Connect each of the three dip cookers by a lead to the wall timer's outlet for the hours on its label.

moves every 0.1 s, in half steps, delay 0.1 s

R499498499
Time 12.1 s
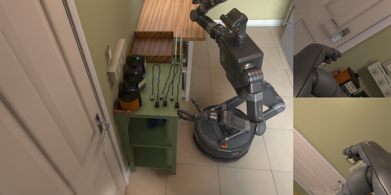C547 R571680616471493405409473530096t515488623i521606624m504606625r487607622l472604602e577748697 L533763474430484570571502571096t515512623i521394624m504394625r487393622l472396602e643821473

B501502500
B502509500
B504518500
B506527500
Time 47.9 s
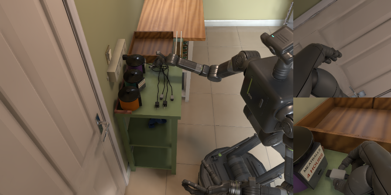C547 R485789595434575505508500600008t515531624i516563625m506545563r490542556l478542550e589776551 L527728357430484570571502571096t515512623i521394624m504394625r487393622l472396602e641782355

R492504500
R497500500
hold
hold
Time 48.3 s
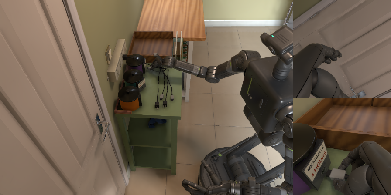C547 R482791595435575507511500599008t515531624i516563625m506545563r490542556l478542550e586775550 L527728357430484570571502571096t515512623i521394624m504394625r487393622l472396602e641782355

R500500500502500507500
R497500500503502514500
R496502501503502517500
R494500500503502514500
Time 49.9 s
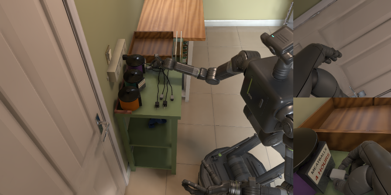C547 R479791595428568509513500599007t515531624i516562625m506545563r490543556l478542551e586777547 L527728357430484570571502571096t515512623i521394624m504394625r487393622l472396602e641782354

R490498499490508496500t502522492
R486498500493506496500i504479492
R482500502496504499500
R479500502
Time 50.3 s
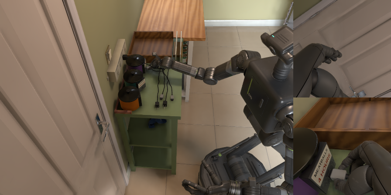C547 R478791596430571509518506598007t513532624i516563625m506545563r490543556l478542551e582776546 L528728357430484570571502571096t515512623i521394624m504394625r487393622l472396602e641782354

R477500500
R477500500
R476500499
R477500500
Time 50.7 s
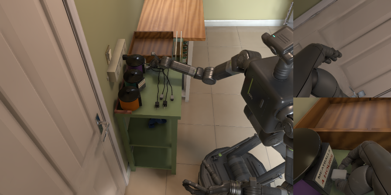C547 R476791596430571509519506598006t512532623i516563625m506545563r490543556l478542551e579774546 L528728357430484570571502571096t515512623i521394624m504394625r487393622l472396602e641782354

hold
R487500499
hold
hold
hold
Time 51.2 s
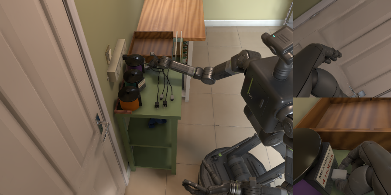C547 R475791596430571509519506598006t511532623i516563625m506545563r490543556l478542551e578774545 L528728357430484570571502571096t515512623i521394624m504394625r487393622l472396602e641782354

hold
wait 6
R489500497
R496500499
R503498500
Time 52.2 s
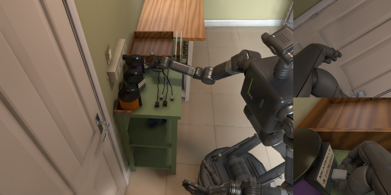C547 R475791596430571509519506598006t511532623i516563625m506545563r490543556l478542551e578774545 L528728357430484570571502571096t515512623i521394624m504394625r487393622l472396602e641782354

R503498500
R503498500
hold
hold
hold
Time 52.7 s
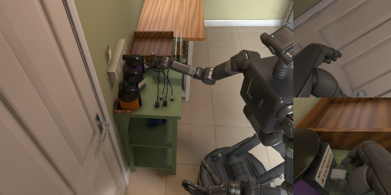C547 R476791596430571509518506598007t513532624i517563625m506545563r490543556l478542551e579775546 L527728357430484570571502571096t515512623i521394624m504394625r487393622l472396602e641782355

hold
R501496499
R503496500
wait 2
Rt504518494i502481493m500500501
R500496500t502507498i500492497m500499505r500500503l500499501
Rt502495500i499504500m500499509r500497505l501498504
Rt501491500i498509500m500499508r500498505l501498505
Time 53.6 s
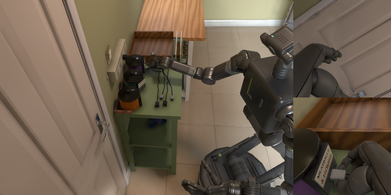C547 R476791596430571509518506598008t513531624i516563625m506544566r490543558l478541552e579775546 L527728357430484570571502571096t515512623i521394624m504394625r487393622l472396602e641782354

Rt502490501i499510501m500500504
Rt501493500i499506500m500500502r500500502
Rt500498500m500500502r500500502l500500502
Rr500500502
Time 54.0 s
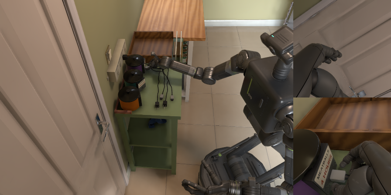C547 R476791596430571509518506598022t515521624i515572625m506543572r490541562l478540556e579774546 L527728357430484570571502571096t515512623i521394624m504394625r487393622l472396602e641782354

Rr500500502l500500502
Ri500499500m500500501r500500502
hold
Rr500500501l501500501
hold
R499500499l500499501
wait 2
R499498499
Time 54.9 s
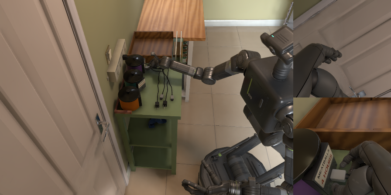C547 R476791596430571509518506598021t515521624i515572625m506543574r490541566l478539560e579774546 L527728357430484570571502571096t515512623i521394624m504394625r487393622l472396602e641782354

Rl501500500
hold
R506492497500496500500t500498500i500502500e511498511
R516480498500490500500
R527464495503480500500
R538452490503468500500
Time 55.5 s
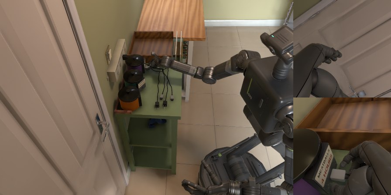C547 R477790596430571507516506599023t515520624i515573625m506543574r490541566l479539560e581774547 L527728357430484570571502571096t515512623i521394624m504394625r487393622l472396602e641782355

R541452473503460500500t500502500i500499500
R536462457503456500500t501509499i501492499m500500498r500500499l500500499
R530478440503456500500t500502500i500498500m500501500r500499500l500501500
R524486429501456501500t501509499i501491499m500500498r500500499l500501499e557500525
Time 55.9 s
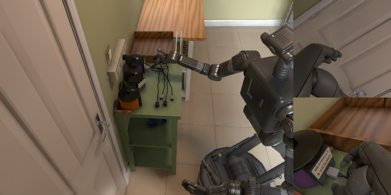C547 R484782591430571492492504600020t515522624i515571625m506543574r490541566l479539560e592775554 L527728357430484570571502571096t515512623i521394624m504394625r487393622l472396602e641782355

R521494423500458500500t499497501i499503501m500500501r500500501l500500501e551498522
R520496422501456499500t499496501e547494520
R520496422501456499500t498493501e543492519
R520496419503456500500t499494500e539490521
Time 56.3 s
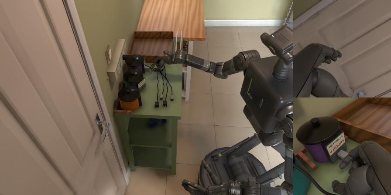C547 R489780576435571473465503594017t516525624i515570625m507543574r490540566l479539560e602775558 L527728357430484570571502571096t515512623i521394624m504394625r487393622l472396602e641782355

R520496419501458501500t499496500
R520496419503456500500t498496500
R520496422501456499500
R520498419501456499500t495494501
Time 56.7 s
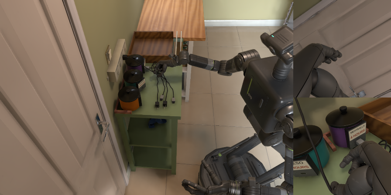C547 R493779561445571457440501580019t518524624i515572626m506543574r490540566l479539560e609773562 L527728357430484570571502571096t515512623i521394624m504394625r487393622l472396602e641782354

R520502419501456499500t494492501
R521506420503456500500t491487501
R521514423503456500500t490482502
R523524428501454499500t488475503
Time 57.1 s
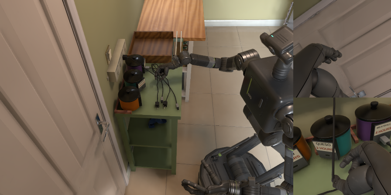C547 R496778547458572444420500560006t521536622i515572626m506543574r490540566l479539560e611769566 L527728357430484570571502571096t515512623i521394624m504394625r487393622l472396602e641782354

R520536439503454497500t486469503
R513538457503458500500t494484501
R504540476503466500500t503504500
R501538487501474501500t506509500i501496499
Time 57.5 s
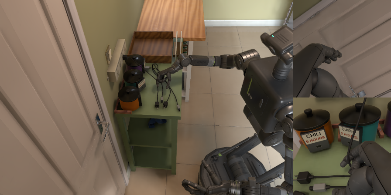C547 R500783535476573436406500535033t509512624i514575626m506544574r490540566l479539560e610765570 L528728357430484570571502571096t515512623i521394624m504394625r487393622l472396602e641782354

R500528494500484500500t505508500e494496503
Ri501493500e500496503
Ri501492500
R506508491501500499500i501491500m499500500
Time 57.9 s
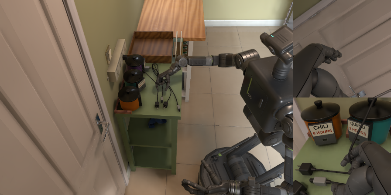C547 R500787535484573434403499523024t515521625i514576625m506544575r490540566l479539560e608764571 L527728357430484570571502571096t515512623i521394624m504394625r487393622l472396602e641782354

Ri502490500
hold
Ri501490499r499500500
Ri501490499
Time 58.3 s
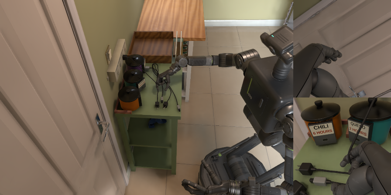C547 R500787534483573434403499523023t515521625i515574626m505544574r490540566l479539560e609763571 L527728357430484570571502571096t515512623i521394624m504394625r487393622l472396602e641782355

Rm500499499
R506508497500502497500t500495500i501497500l500500499
R507506504501510496500i501498500m501500500
R509504514501520496500i501499500r501500500
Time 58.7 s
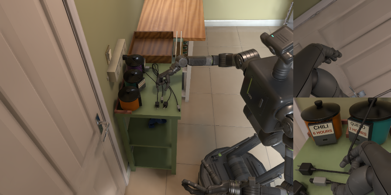C547 R500787535483573434403499524022t515520625i515573625m505543574r489540566l479539560e609763571 L527728357430484570571502571096t515512623i521394624m504394625r487393622l472396602e641782355

R509500525504530496500i500499500
R508496535504538496500
R506492540504542496500i500500499
R506490542503544497500
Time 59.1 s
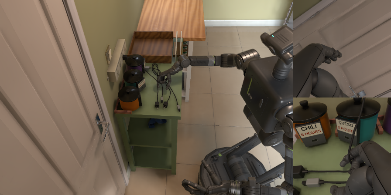C547 R501787539475575439408501539027t515517625i515574626m506543574r490540566l478539559e612765570 L528728357430484570571502571096t515512623i521394624m504394625r487393622l472396602e641782354

R505488541504544499500i500501500
R506484540504542499500i499502501
R510482535504542496500i499503501
R515480531504542496500
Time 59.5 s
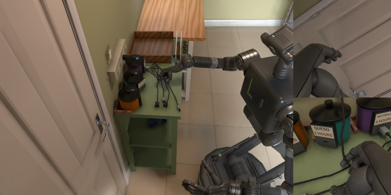C547 R502785547460577450423501563028t515516625i515575625m506543574r490540566l479539559e616769566 L528728357430484570571502571096t515512623i521394624m504394625r487393622l472396602e641782354

R520478525504542496500
R524472521503542497500
R531468516503540497500
R537466511504540496500e493510487
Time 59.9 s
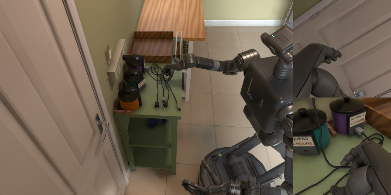C547 R505781554450579464443501582029t515516625i515577626m506543574r490540566l479539559e616774561 L528728357430484570571502571096t515512623i521394624m504394625r487393622l472396602e641782354

R538464506504538496500e489506492
R534468502503534497500e486506495
R527476501503526497500
R517484500501516499500
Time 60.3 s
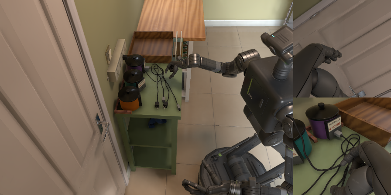C547 R512774556444580479466500594029t515516625i515577626m506543574r490540566l479539559e615776559 L528728357430484570571502571096t515512623i521394624m504394625r487393622l472396602e641782355

hold
hold
hold
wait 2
R496502499
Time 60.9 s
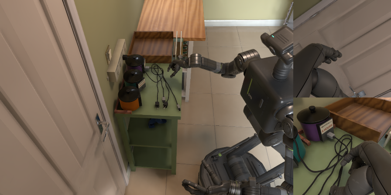C547 R515773557443580484473500596029t515516625i515577626m506543574r490540566l479539559e613776559 L528728357430484570571502571096t515512623i521394624m504394625r487393622l472396602e641783354

hold
hold
hold
R500500492500492500500t500504500i500496500
R503502483500484500500t500504499i500495499
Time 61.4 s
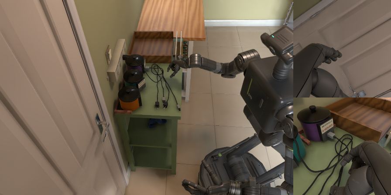C547 R514773556443580484473500596029t515516625i515577626m506543574r490540566l479539559e613776559 L528728357430484570571502571096t515512623i521394624m504394625r487393622l472396602e641783354

R505504472500472500500t500512498i501488498m500500498r500500498l500500499
R508504463497464500500t500501500i500497500m499500500r499500500l501500500
R509504459497460500500t500507499i501492499m500500499r500500499l500500499
R508506457499460501500t500497501i500503501m500500501r500500501l500500501
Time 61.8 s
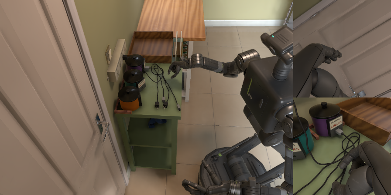C547 R515774551446580475458500591016t515525624i515568625m506543573r490540565l479539559e617776559 L528728357430484570571502571096t515512623i521394624m504394625r487393622l472396602e641783354

R508506457497458503500e536482515
R508506457497458503500
R506504459497458500500
R506506459497460500500
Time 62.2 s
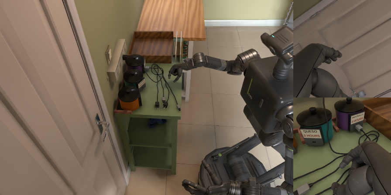C547 R518775543454579460435501576020t515522625i515571626m506543574r490540566l478539560e624773562 L528728357430484570571502571096t515512623i521394624m504394625r487393622l472396602e641782354

R505506457497460503500
R506508456497458503500
R506508456499458501500
R505510457497460500500
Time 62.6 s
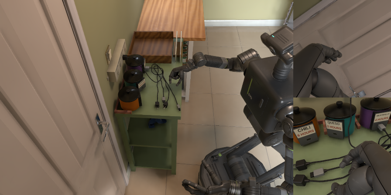C547 R520776534466578447417501555020t515522625i515571626m506543574r490540566l478539560e627769565 L528728357430484570571502571096t515512623i521394624m504394625r487393622l472396602e641782354

R504512453497460500500
R504514453497458500500
R503518450499458501500
R502520449499458501500
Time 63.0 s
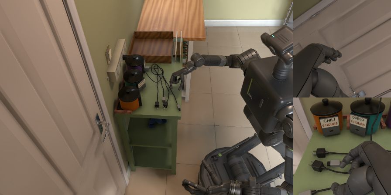C547 R522778525482577439405502531020t515522625i515571626m506543574r490540566l478539560e626765569 L528728357430484570571502571096t515512623i521394624m504394625r487393622l472396602e641782354

R501522448497458503500
R501524448496460501500
R499528449497462500500
R498528451499464501500
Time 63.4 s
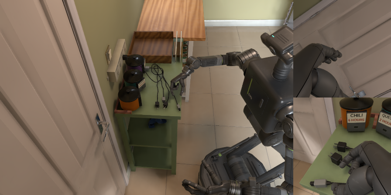C547 R523783515498576435400501503020t515522625i515571626m506543574r490540566l478539560e621762572 L528728357430484570571502571096t515512623i521394624m504394625r487393622l472396602e641782354

R499524460499472501500
R500518472499480501500e477498500
R500508486
hold
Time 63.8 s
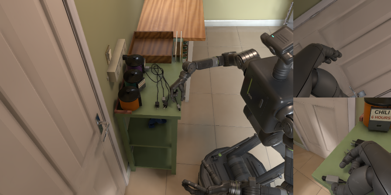C547 R524788507511576435401500483020t515522625i515571626m506543574r490540566l478539560e614762572 L527728357430484570571502571096t515512623i521394624m504394625r487393622l472396602e641782354

hold
hold
hold
R498510490
R501522482
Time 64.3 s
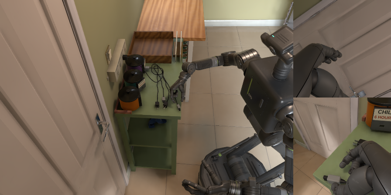C547 R524788507511576436402500482020t515522625i515571626m506543574r490540566l478539560e614762572 L528728357430484570571502571096t515512623i521394624m504394625r487393622l472396602e641782355

R502536477
R500538480
R493528485
R486514489
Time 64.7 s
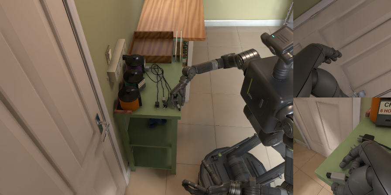C547 R524795503511576436402500482020t515522625i515571626m506543574r490540566l478539560e614765570 L528728357430484570571502571096t515512623i521394624m504394625r487393622l472396602e641782355

R482500493
R480492495
R480488495
R477490495
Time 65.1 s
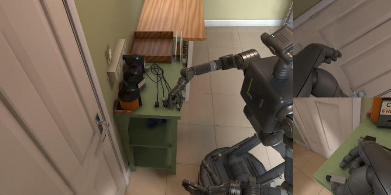C547 R521795502511576435402500482020t515522625i515571626m506543574r490540566l478539560e611766569 L528728357430484570571502571096t515512623i521394624m504394625r487393622l472396602e641782355

R477490495
R479490496
R482478502499502499500
R480466514499506499500
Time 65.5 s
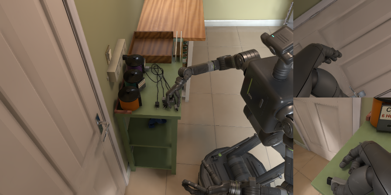C547 R517793501511576436402500482020t515522625i515571626m506543574r490540566l478539560e607766568 L527728357430484570571502571096t515512623i521394624m504394625r487393622l472396602e641782355

R471458544499510499500
R460460570499514501500
R452472593497516500500
R449488598497516500500
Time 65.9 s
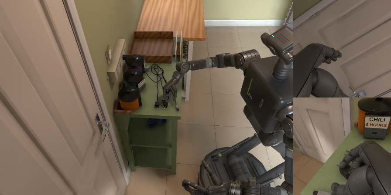C547 R511786510507575434401500489020t515522625i515571626m506543574r490540566l478539560e605763570 L528728357430484570571502571096t515512623i521394624m504394625r487393622l472396602e641782355

R455502590499514499500
R461510571500510500500
R477516544500506500500
R489520520
